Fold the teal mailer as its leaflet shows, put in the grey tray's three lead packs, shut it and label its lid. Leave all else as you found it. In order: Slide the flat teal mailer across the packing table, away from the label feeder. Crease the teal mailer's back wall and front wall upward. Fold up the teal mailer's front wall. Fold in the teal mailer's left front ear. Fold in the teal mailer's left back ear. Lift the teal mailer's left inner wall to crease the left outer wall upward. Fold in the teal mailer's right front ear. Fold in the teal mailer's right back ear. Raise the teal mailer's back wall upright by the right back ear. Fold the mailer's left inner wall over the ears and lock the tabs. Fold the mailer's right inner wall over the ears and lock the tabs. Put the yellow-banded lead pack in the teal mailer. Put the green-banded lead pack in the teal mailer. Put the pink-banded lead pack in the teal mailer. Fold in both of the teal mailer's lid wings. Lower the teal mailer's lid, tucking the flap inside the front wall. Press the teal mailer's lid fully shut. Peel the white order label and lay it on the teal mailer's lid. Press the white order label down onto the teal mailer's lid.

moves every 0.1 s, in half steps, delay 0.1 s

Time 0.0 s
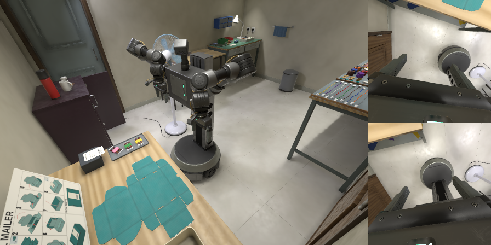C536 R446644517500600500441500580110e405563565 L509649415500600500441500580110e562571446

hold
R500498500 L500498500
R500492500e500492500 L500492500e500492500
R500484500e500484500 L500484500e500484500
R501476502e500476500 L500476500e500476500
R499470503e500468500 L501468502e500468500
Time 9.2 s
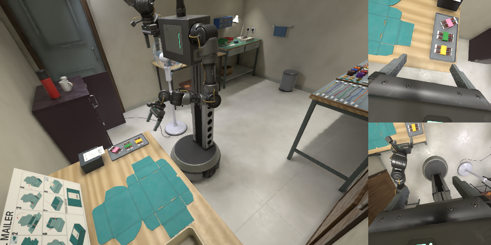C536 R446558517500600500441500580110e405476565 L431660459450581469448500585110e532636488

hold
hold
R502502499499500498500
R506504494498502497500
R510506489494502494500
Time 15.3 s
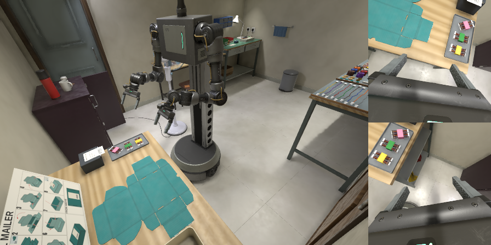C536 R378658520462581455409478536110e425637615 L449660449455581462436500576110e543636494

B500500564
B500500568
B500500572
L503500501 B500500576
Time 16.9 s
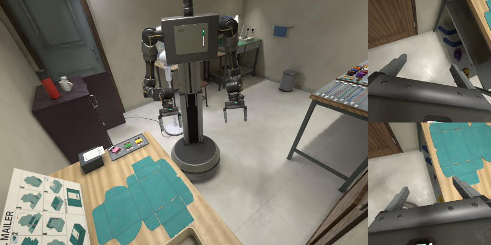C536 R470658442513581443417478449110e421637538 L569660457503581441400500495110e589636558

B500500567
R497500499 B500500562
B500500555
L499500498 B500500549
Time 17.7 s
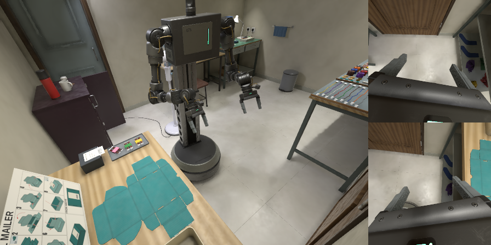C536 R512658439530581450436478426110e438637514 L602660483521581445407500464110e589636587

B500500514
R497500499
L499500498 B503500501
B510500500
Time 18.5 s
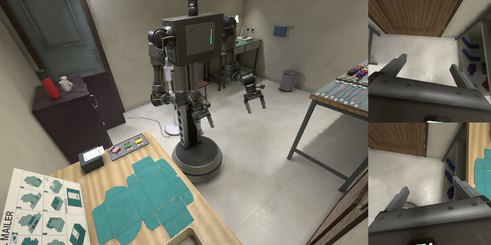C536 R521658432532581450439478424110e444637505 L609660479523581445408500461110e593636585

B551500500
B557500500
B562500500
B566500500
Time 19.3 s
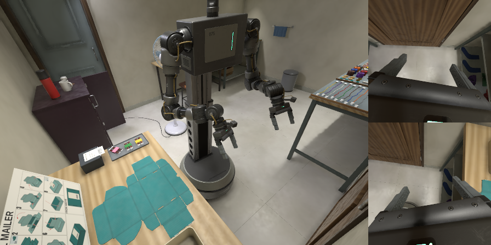C536 R545658386532581451439478424110e468637461 L633660433523581446408500461110e616636540

B571500500
B568500500
B564500500
B559500499
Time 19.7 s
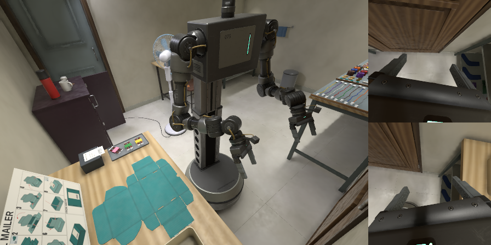C536 R559658359532581451439478424110e482637434 L648660406523581446408500461110e630636514

B553500499
L498498504500500500500 B548500500
B540500500
B532500500
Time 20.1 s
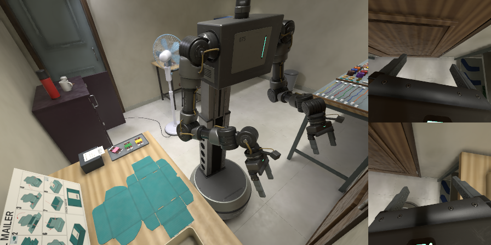C536 R569658340532581451439478424110e492637414 L658660387523581446408500461110e641636493

B524500500
B515500500
hold
B501500496
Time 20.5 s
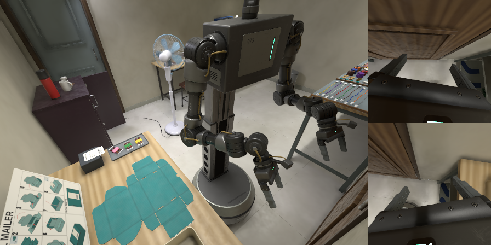C536 R574658332532581451439478424110e498637405 L662661378523581446408500461110e646636484

B500500490
R498498501 B500500482
B500500475
B500500467
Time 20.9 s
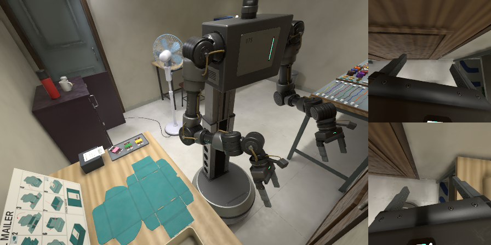C536 R569658332530581449436478426110e496637406 L659660376521581445407500464110e646636481

R497500499 L499500498 B500500461
B500500454
B500500448
L497498499 B500500442
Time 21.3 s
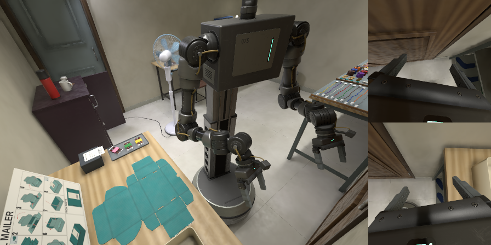C536 R552658332524581446428478435110e490637414 L647660364514581443403500476110e648636471

B500500437
B500500433
R498500501 L500500500 B500500427
B500500423
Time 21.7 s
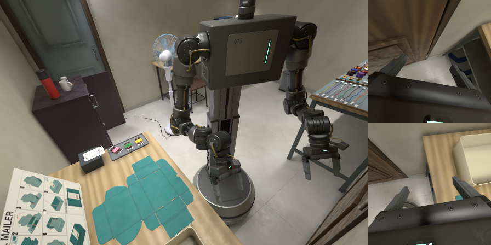C536 R527658335513581443417478449110e482637427 L626660349503581441400500495110e647636455

B500500421
B500500419
L500500500 B500500416
R498500501 B500500415
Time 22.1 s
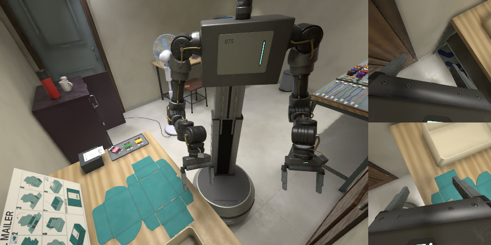C536 R496658347499581441407478471110e475637446 L596660336489581442402500518110e642636434

L498500501500502500500 B500500414
B500500413
B500500415
R500498500500502500500 B500500415
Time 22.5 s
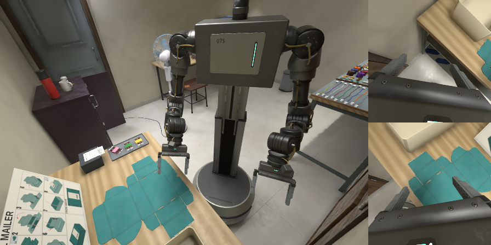C536 R468658366485581443403478495110e473637468 L562660331475581447410500543110e631636415

B500500417
B500500419
B500500422
B500500428
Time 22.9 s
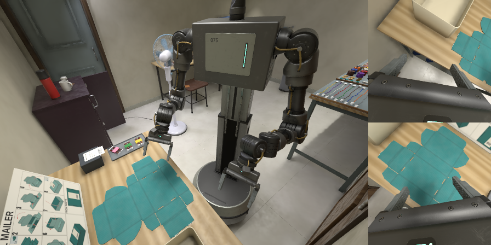C536 R447658391471581449404478519110e475637489 L529660334463581455423500564110e616636399

R502500499 B500500432
L502498499 B500500437
B500500442
L502500499 B500500447
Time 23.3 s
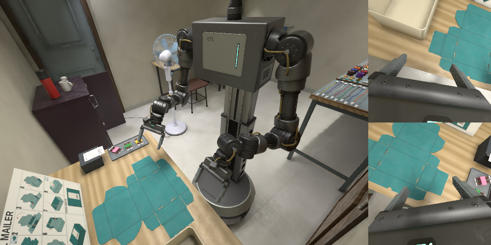C536 R434658414461581456410478538110e481637506 L504660343454581463437500578110e601637389

B500500454
B500500460
R502500499 L502500499500498500500 B500500467
R502500499500498500500 B500500474
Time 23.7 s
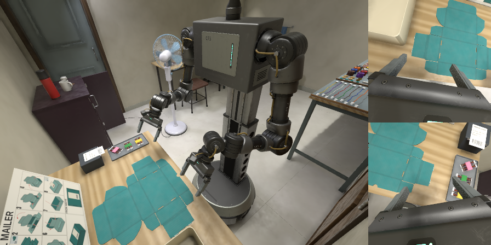C536 R429658431456581461416478549110e488637516 L488660351450581469448500585110e590637384

L502500499 B500500481
R501500497 B500500488
L502500499
L502500499
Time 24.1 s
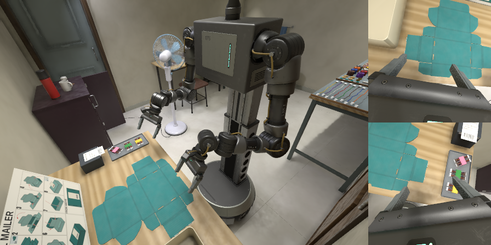C536 R427658438454581463418478553110e492637520 L483660355449581471452500587110e585636381

hold
hold
R498500494500502500475 L497502495498500501473
R484508472503508501500 L479508475494500509500
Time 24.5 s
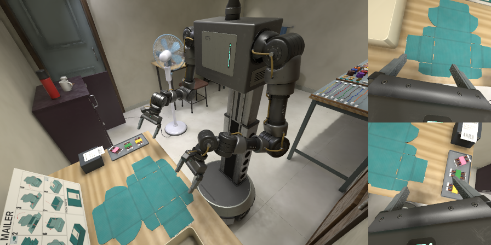C536 R427658437454581463418478553110e492637520 L483660354449581471452500587110e585636381

R466520448507518500500 L462518448489500516500
R454530432509526499471 L446526428485500521460
R450532423511532498500 L438530416483500525468
R451530420509536496476 L437530410485500521463
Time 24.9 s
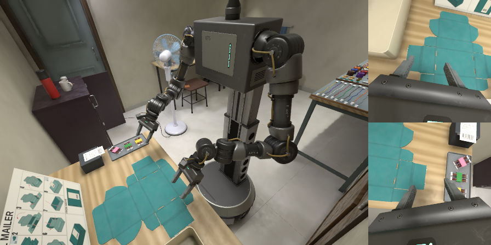C536 R421662427450582473426475562065e471631518 L475664345441573466451502587069e586633369

R451526420506536494500 L438530412492500510500
R450528418500534488480 L437532414501500494477
R446534416492530481500 L441538424513498480500
R447548418488522477480 L451546436519498471488
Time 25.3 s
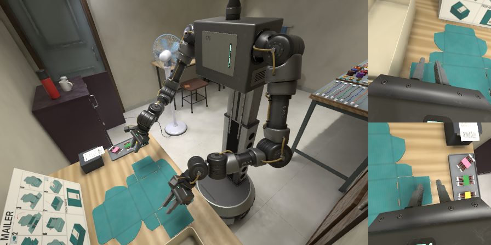C536 R411668412450586487441477577030e460625496 L463671327438569463451503587024e576630363

R453568428484508475500 L465554453523500466500
R468588447482494476484 L479568471523500466487
R487604473483484480500 L489586486523500466500
R499594491485482488500 L496584498519500471500
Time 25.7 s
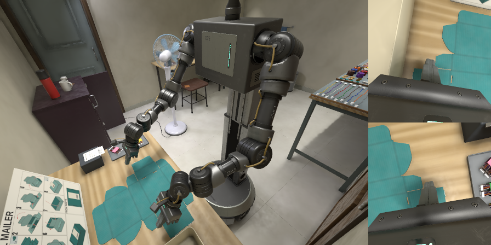C536 R402681399464591481442494581000e464620475 L457682318455586474451501587000e555625359

R503556501 L498550501511500484500
hold
hold
L504498500
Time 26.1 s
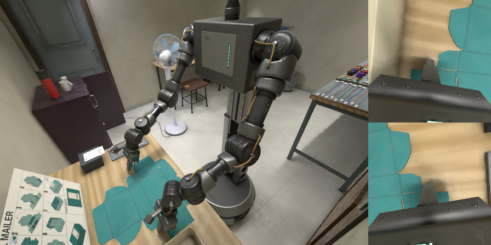C536 R402691398468591474437500578000e464619472 L456691319464591480451500587000e544619358

hold
hold
R498502501 L498500501
R499502503 L498500501
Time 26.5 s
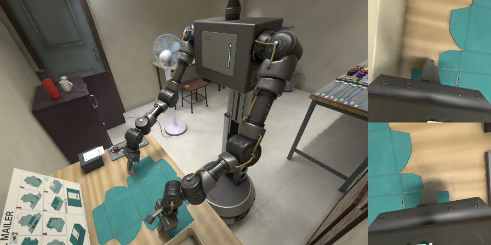C536 R402691398468591474437500578000e464619473 L457691318464591480451500587000e544620358

hold
hold
hold
hold
R502516503 L498514511
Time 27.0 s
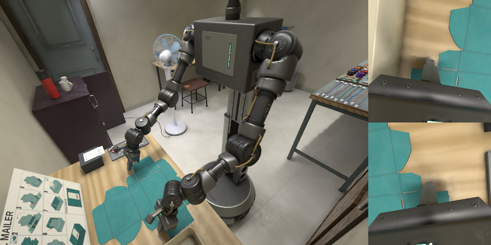C536 R402691399468591474437500578000e464619473 L456691318464591480451500587000e544619358

R505528504 L495528522
R507528503 L495528522
R503514501 L498514508
R500508500 L498506501
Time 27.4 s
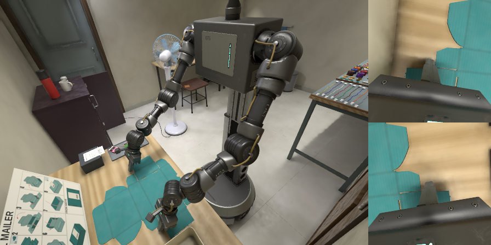C536 R403695399468591474437500578000e464619472 L456695322464591480451500587000e543620360

R501506497 L500506500
R501506497 L498506501
R501508497 L499508503
L499508503502500499500
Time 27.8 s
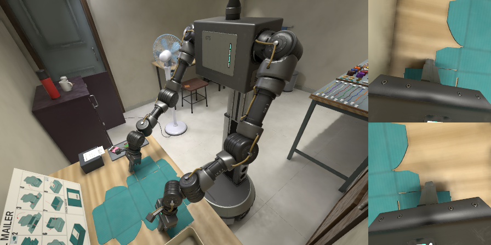C536 R403696399468591474437500578000e464618471 L456696322464591480451500587000e542620360

hold
hold
R508506497 L501506509
R517502501 L505502518
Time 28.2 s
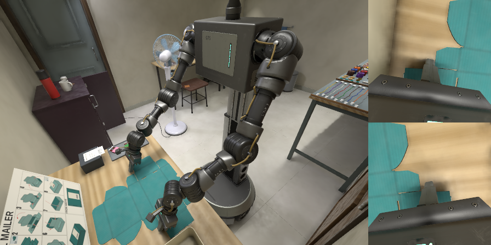C536 R403696399468591474437500578000e464618471 L456696322464591480451500587000e542619360

R532502508 L518502529
R543502522 L533502533
R552502533 L545502533
R552502536501500497500 L548502533
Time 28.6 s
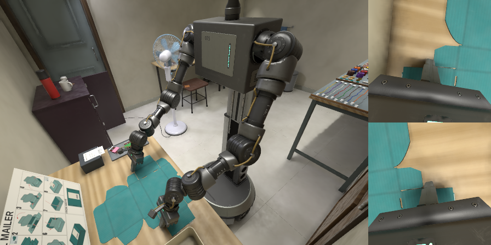C536 R407696400468591474437500578000e468623476 L458696326464591480451500587000e547623362

R552502536 L552502536
R551502538 L556504538
R558502541 L560506542
R561502546e535528565 L564506547
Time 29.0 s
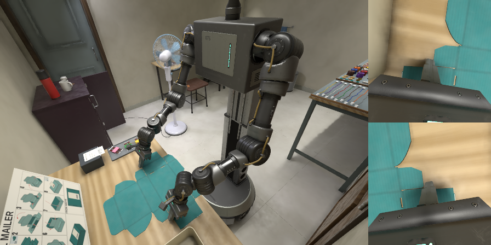C536 R417696407468591474437500578000e475630486 L467696332464591480451500587000e559629366

R558502548 L560506552
R547502551 L550506551
R526502552 L529506553
R507502551 L510506553
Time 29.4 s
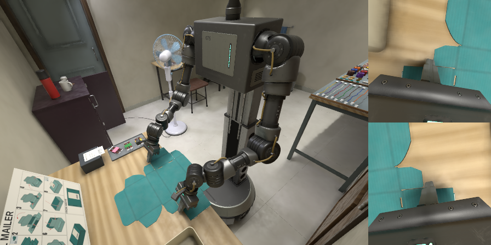C536 R428696416468591474437500578000e482635498 L478696341464591480451500587000e571633371

R490502547 L493504548e500502507
R482502538 L486504540
R483502525 L486504526
hold
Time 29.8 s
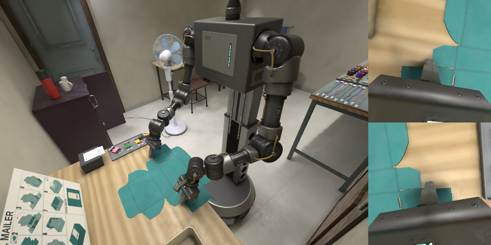C536 R428696425469591474437500578000e485636505 L478696350464591480451500587000e573634373

hold
hold
R500472481499490506500 L506472524502504506500
R504448459497478509510 L519446552504508517500
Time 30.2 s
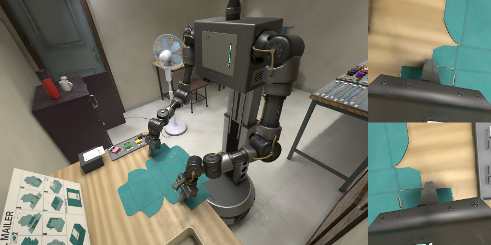C536 R427696426469591474437500578000e485636506 L477696351464591480451500587000e572634374

R517450441494468513508 L534448583503510527500
R530478440497464514509 L549476597501510531500
R535496437497462514500 L555496610500512533500
R532500436500462512505 L555500610498512534500
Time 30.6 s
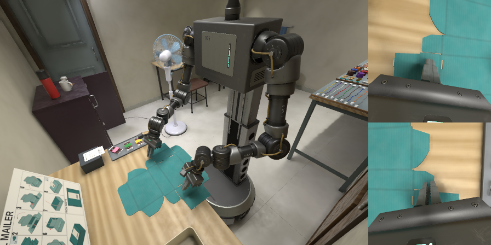C536 R430689417467588466424497565006e483635505 L483688365451586484457492590000e587636378

R534502438503462508500 L550500611497512533500
R534500438506460506503 L551500612493512530500
R535502439510462501500 L552498609491512527500
R534500438511462495503 L553500611487510525500
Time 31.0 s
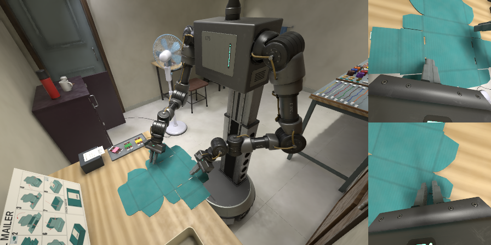C536 R436689405472587460410490543014e479634499 L493688387432573488467485593000e606634385

R533500441513464491500 L549508609484510523500
R531502442514464489500 L544522605481510519500
R529504445516466487500 L524550582483508511500
R528508448515468486503 L501574557483506504500
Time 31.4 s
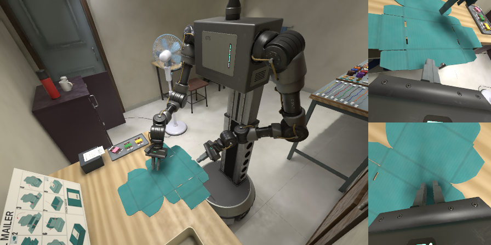C536 R443690393485591462402492519017e478630485 L503690408421560486476490596000e616632401

R522522464511476488500 L462578511487502499500
R514536477508486490500 L438564481491502497500
R503534491506494494500 L448538474495500496500
R501520497 L476514489
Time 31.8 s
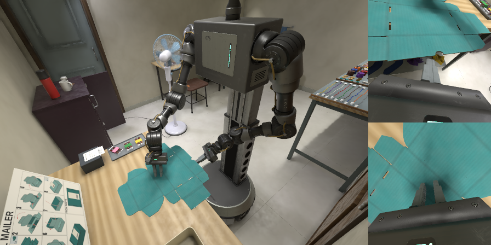C536 R447693386498595468400499501020e475624471 L498703413420558483478499598000e607635407

R499512503 L497502499
R502510503 L503494501
L503472501
L500444500
